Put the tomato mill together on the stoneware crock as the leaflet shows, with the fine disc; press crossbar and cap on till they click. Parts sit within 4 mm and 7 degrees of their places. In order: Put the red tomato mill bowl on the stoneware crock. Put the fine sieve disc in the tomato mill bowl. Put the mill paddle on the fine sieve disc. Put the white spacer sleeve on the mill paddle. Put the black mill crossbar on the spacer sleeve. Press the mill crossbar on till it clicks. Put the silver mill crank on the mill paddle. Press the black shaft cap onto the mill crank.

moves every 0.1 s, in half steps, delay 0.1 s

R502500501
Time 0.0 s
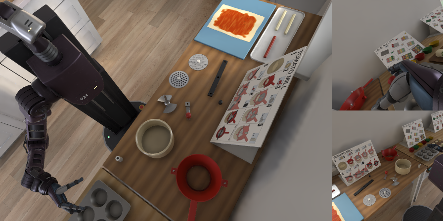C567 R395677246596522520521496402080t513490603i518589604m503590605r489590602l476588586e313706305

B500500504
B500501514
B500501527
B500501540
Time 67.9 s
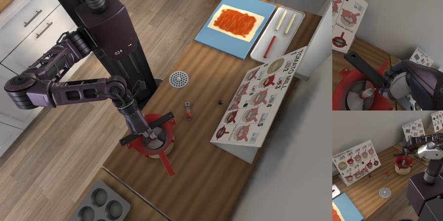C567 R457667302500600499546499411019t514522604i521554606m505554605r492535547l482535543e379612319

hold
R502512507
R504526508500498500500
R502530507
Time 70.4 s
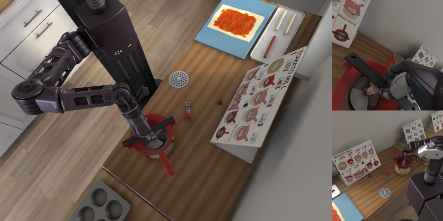C567 R457678302498600499547500412019t513522605i519554606m505554605r492536547l482535543e381617316

R500510503
R502510504
R503508505
R502506504
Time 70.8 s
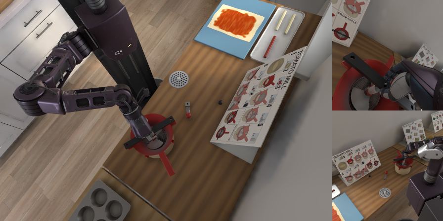C567 R457680302498600499547500412019t512522604i519554606m506555605r492536547l482535543e381618316

R500506503
R499508502
R499510502
R500510503e503500500
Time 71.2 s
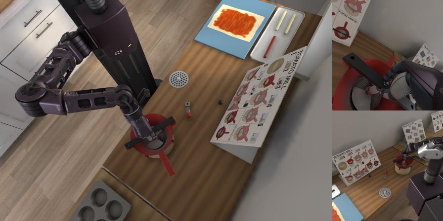C567 R457682302498600499547500412019t512522604i519554606m506555605r492536547l482535543e381619315

R500498503t503515496
hold
hold
hold
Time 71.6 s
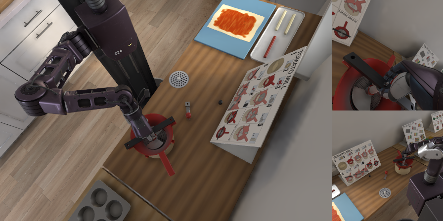C567 R457682302498600499547500412019t512522604i519554606m506555605r492536547l482535543e381618316

hold
hold
R502498501
R502496501
R500494503
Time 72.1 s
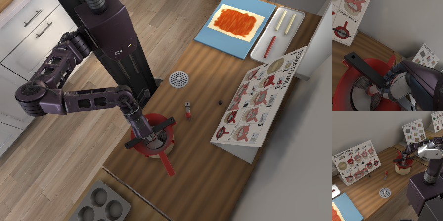C567 R457682302498600499547500412019t512522604i519554606m506554605r492536547l482535543e382618316

R499492502501502498500
R499494502500504497500
R502498504
R502500507
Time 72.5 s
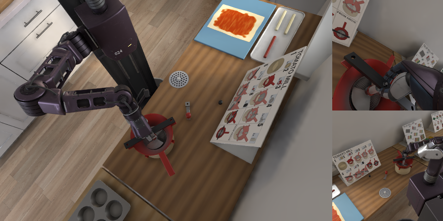C567 R457681302499600499546500411019t513522604i519554606m506554605r492536547l482535543e381618316

R502502504500500500500
R502504501
R500506500
R500508503
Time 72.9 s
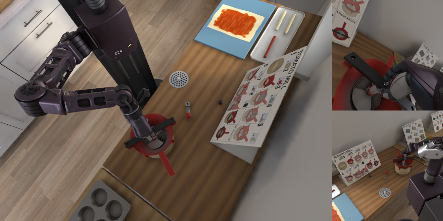C567 R457682302500600499545499411019t513522604i519554606m506554605r492536547l482535543e381619316

R502510504
R502512504
hold
hold
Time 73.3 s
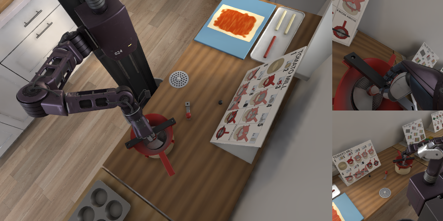C567 R457684302500600499545499411019t513522604i519554606m506554605r492536547l482535543e382620315

hold
R500498503t501512497i500493498m500495498
R500496503t500504499i500498499m500498499
Rt500499500i500501500m500501500
R500496503t500497500i499503500m500503500
R500492503t500496500i499504500m500504500
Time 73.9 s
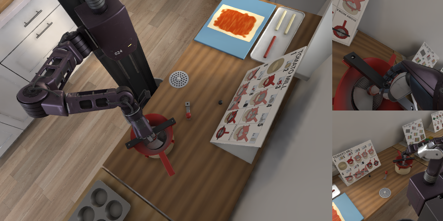C567 R457684302500600499545499411021t513521604i520555606m506555605r492536547l482535543e382620315

R500486503t500501500i501497499m500496500r500498508l501497507
R500486503t500507499i501494499m499496499
R500488503t500505500m500495500
R500492503t500504500i500498500l500500502
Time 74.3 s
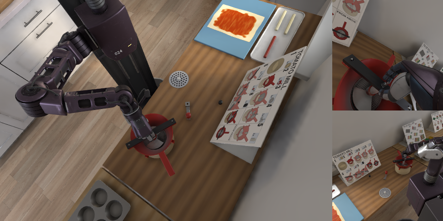C567 R457682302500600499545499411018t513523604i520553605m505554605r492534554l482532549e381619316

Rt500503500r500500501
R502500501t500502500i500499500m500498499
R502502501t501507498i499496499m499495498r500500499l500501499
R500510503t500501500i500499500m500499500r500499500l500501500
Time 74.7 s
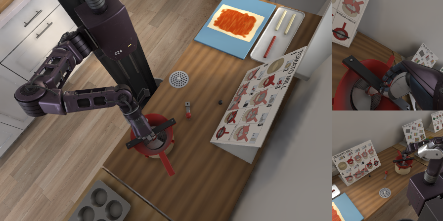C567 R457681302500600499545499411012t513526604i520551605m506551605r492534555l482533550e381619316

R500514503t500505499i500497499m500498499r500500499l500500499
R500518503t499498501i501502501m500503501r500500501l500500501
R500520503
R500526503i500503501m500502501
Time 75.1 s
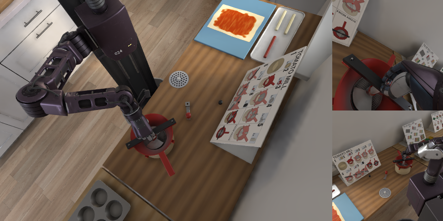C567 R457683302500600499545499411008t513529604i520549605m505550604r492534555l482533549e381620315

R500532503t500498501i500504501
Rm500502501
R499528502i501505502
R500518500t501498501i501505502
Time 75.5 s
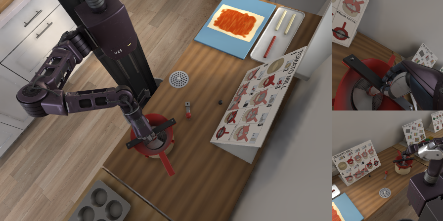C567 R457683303501600498545497411009t512528604i519549604m505551604r492534556l482533550e382621315

R500506500i501506502m500502502
R500496500t501497501m500503502
R500488500i501507502
R502486501t500499500i501503501m501502501
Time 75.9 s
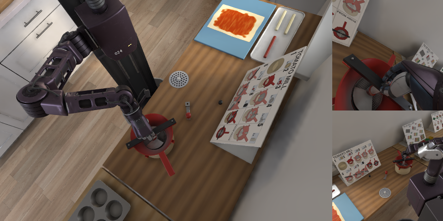C567 R457683303500600499545499411013t513527605i520552606m505551605r492534556l482533550e381620315

Rt500501499i500498499m500499499
Ri499496499
hold
hold
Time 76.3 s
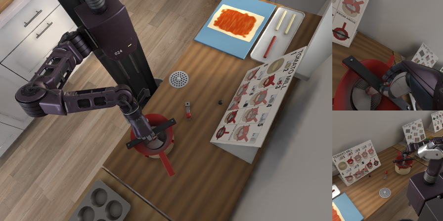C567 R457681302500600499545499411013t513527604i520553606m505552605r492534556l482533550e381619315

R500484503
R505466507t500493500i500507500m500506500
R526454522500498500500t500484500i500516500m500516500
R551456539e548454517
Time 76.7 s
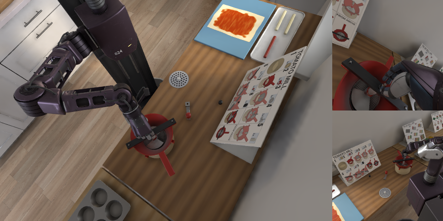C567 R457678303500600499545499411015t513525604i520553606m505553605r492534556l482533550e381618316

R572466551500496500500e573446524
R583480560500494500500e583460525
R583500563500494500500e588486518
R581518562500494500500e590502517
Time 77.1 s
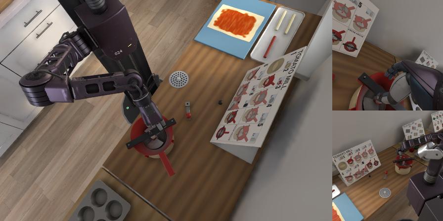C567 R470671312500600499548500412044t513511604i520568606m505568605r492534556l482533550e395609320

R577538558501494498500e590516517
R572552554
R564564548500496500500
R552572540500496500500
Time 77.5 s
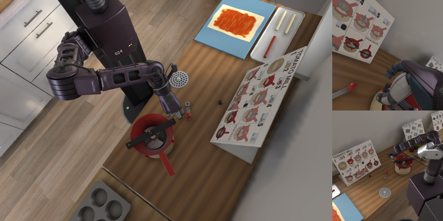C567 R486678324500600500551500414044t513511604i520568606m505568605r492534556l482533550e413612324

R531574525
R511566512
R502550504
R500532503
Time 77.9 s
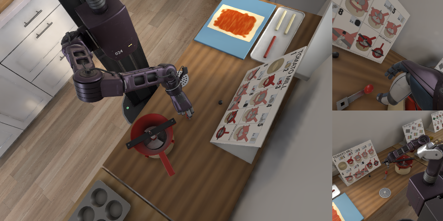C567 R494693329499600500552501415044t513511604i520568606m505568605r492534556l482533550e424621325

R500516503
hold
hold
hold
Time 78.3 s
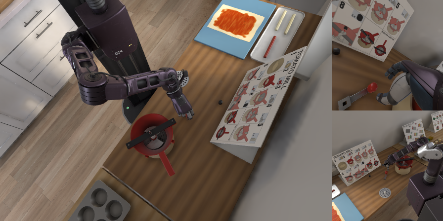C567 R494697329500600500552500415044t513511604i520568606m505568605r492534556l482533550e425624324

hold
R503512503t500504500i500499500m500499500
R506526502t500511499i500495499m500495499r500500498l500500498
R509540502t500504500i500498500m500498500r500500499l500500499
R510548503498498499500t500510499i500494500m500494499r500500498l501500499
R506544502t500496500i500501500m500500501r500500501l501500501
